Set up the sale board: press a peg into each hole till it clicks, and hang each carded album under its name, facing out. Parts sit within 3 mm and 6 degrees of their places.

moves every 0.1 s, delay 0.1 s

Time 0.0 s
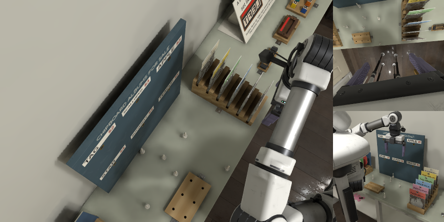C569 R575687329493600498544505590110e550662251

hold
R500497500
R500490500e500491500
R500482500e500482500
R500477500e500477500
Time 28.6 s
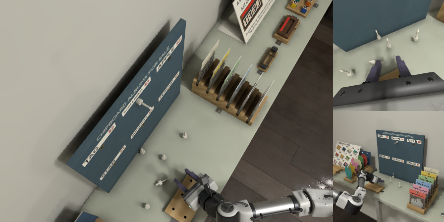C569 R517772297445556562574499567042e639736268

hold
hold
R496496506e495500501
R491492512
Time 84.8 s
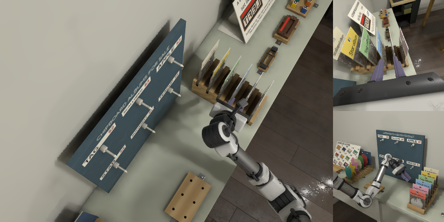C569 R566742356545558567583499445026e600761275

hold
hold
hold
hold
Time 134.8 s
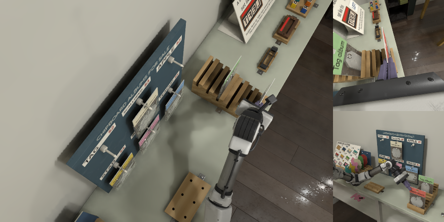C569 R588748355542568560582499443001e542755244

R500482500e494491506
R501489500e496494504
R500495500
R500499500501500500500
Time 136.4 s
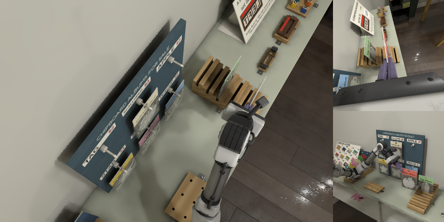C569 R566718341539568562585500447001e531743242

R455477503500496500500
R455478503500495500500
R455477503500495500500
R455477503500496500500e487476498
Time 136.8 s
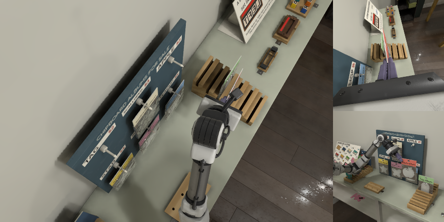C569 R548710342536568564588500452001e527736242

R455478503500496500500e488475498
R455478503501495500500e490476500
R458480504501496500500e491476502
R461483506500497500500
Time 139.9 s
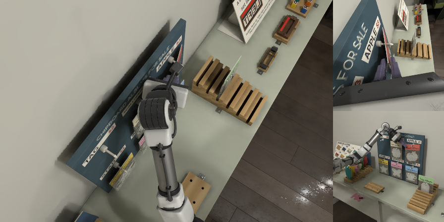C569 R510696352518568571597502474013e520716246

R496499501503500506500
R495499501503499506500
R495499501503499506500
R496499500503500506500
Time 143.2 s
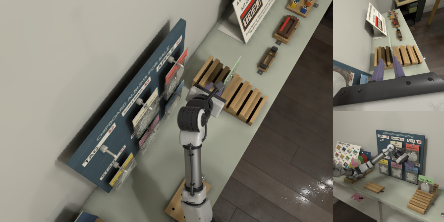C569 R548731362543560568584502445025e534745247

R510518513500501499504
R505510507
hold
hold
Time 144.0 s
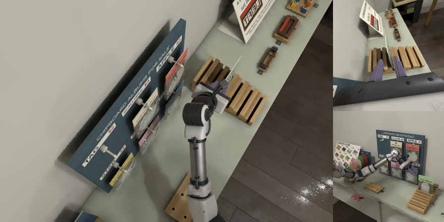C569 R553739368546559567582500443029e537748250

hold
hold
R503503504
R506506508500500499500
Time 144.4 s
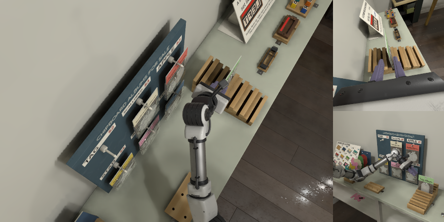C569 R553739368546559567583500444026e538748250

R508509511500500499503
R508510512500500500497
R508510511500500500500
R507508509
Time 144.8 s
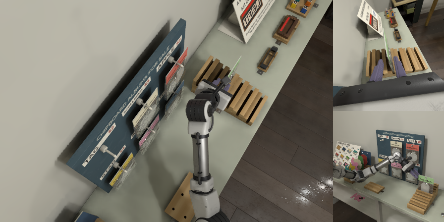C569 R557744373546559566582499443029e540749253

R504505505e500499501
hold
hold
R500499500500500500477
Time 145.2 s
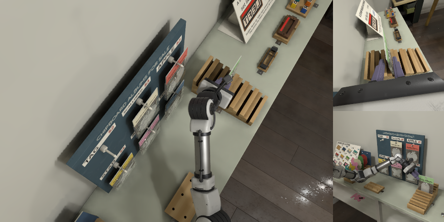C569 R558745375546559567582499443023e540748253

hold
hold
hold
hold
R500495500
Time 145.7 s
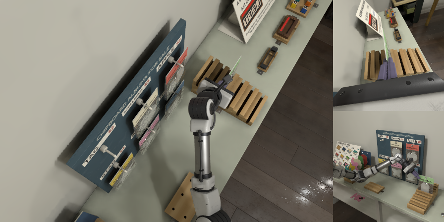C569 R558745375546559567582499443001e540748253

R500488500
R500481500
R500479500
R501481500
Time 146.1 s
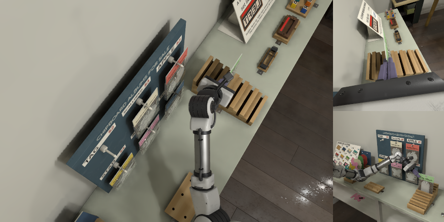C569 R558740375546559567582499443001e539746255

R501485500
R500492500
hold
hold
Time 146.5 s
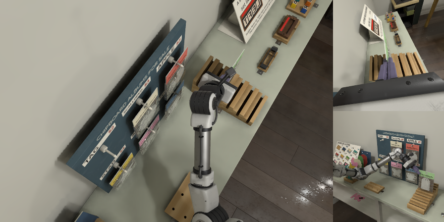C569 R558734375546559566582499443001e537743256

hold
R494497492
R488494482
R481489471e491503479
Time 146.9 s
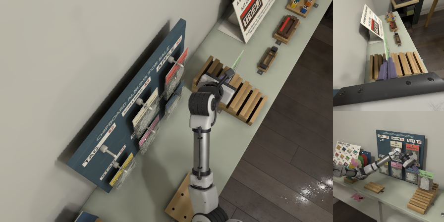C569 R556733371546559567583500444001e536744254

R476487463e490503473
R472486459e491503472
R472485457500500499500e492502472
R471485458e492500473
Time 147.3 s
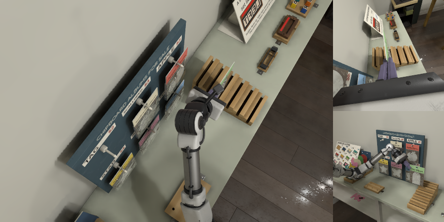C569 R544727354546558567583499444001e532745242

R468485459e492498475
R466485460e491495477
R465485461
R465485462
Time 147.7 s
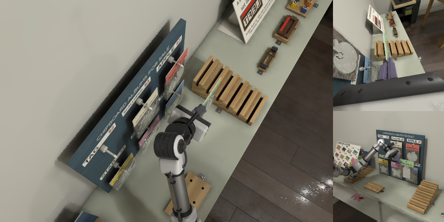C569 R530720336546558567583499444001e529743231

R464485463
R464485463
R464486463e490486480
R465486463
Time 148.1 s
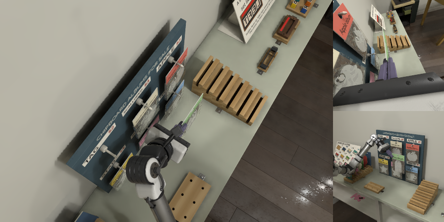C569 R514714320546558567583499444001e525739223

R465485462
R465485463e489477475
R464485463e488470467
R464485462e489468468
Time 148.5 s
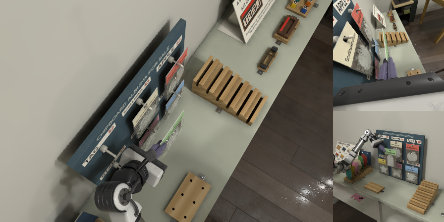C569 R501708306546558567583499444001e522733216

R465485462e491467471
R465485463500500501500e493468477
R464486464e495467480
R464487468e495463484
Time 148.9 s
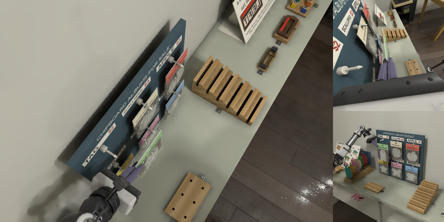C569 R485702289546558567582499443001e518718204

R465488475e495464493
R471493491e494472507
R479498504
R489500507
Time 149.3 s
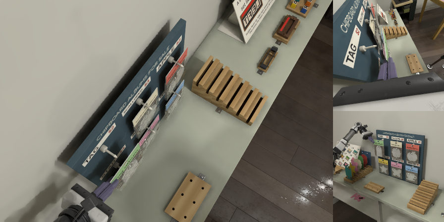C569 R471698281547558567582499443001e516704201

R496500504
hold
hold
R496500504500499500500
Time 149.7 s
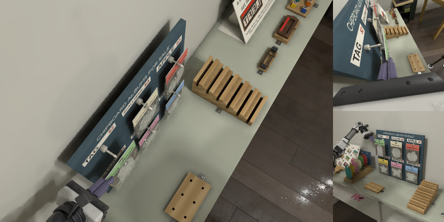C569 R469697282546559567582499443001e515701204

R492500507
R491500507
R491500506
R491500506
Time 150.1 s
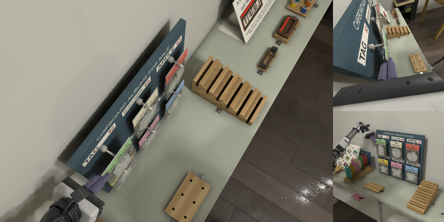C569 R466697285546558567583499444001e514698209

R492500506
R493502505
R495503504
R497502502
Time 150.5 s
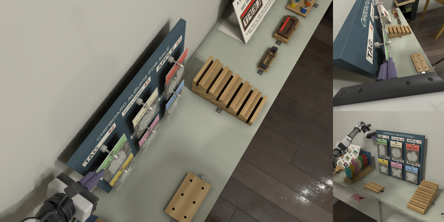C569 R463698287546558567583499444001e513696213

hold
hold
R500500500500500500514
R500500500500500500509
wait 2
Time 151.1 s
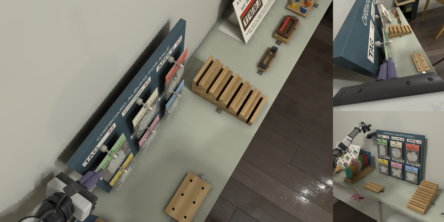C569 R462698288546559567583499444007e513695214

hold
hold
hold
hold
R496495494
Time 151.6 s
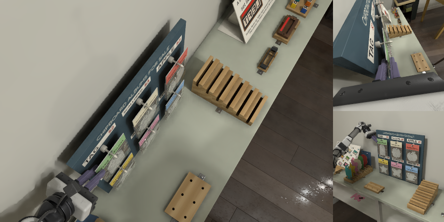C569 R462698288546558567583499444010e513695214

R493490488
R494487485
R499488482500500500504
R513488479e502506471
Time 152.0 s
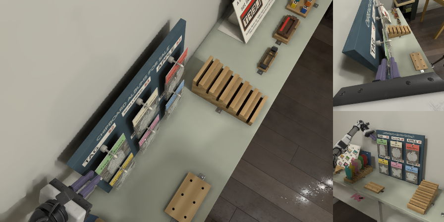C569 R460694282546558567583499444010e513691215

R530490475500500500525e506516449
R540491472e512521442
R544490471500500500530e516514443
R544490472e517511451
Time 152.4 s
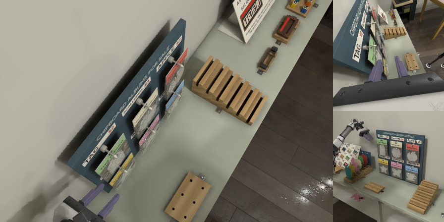C569 R476689270545559567583500445049e518698190

R542491472500501499521e518512459
R534493477
R524495484
R513497492
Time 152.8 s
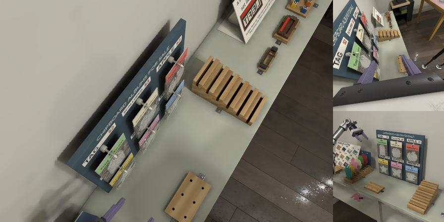C569 R489686261545559567583499444070e524701178

hold
hold
R500501500
hold
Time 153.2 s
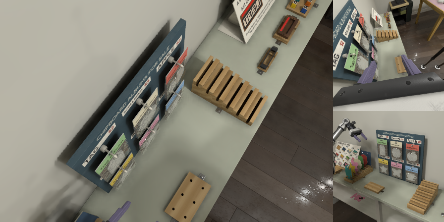C569 R492686259546559567583499444070e525703176

hold
hold
hold
hold
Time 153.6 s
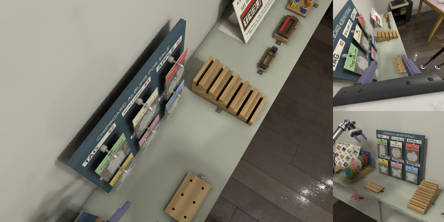C569 R492686259546559567583499444070e525703176

hold
hold
hold
hold
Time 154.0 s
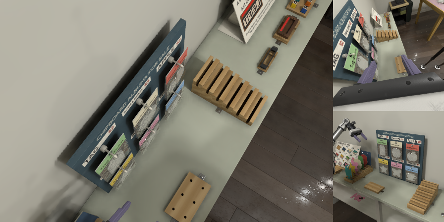C569 R492686259546559567583499444070e525703176

done
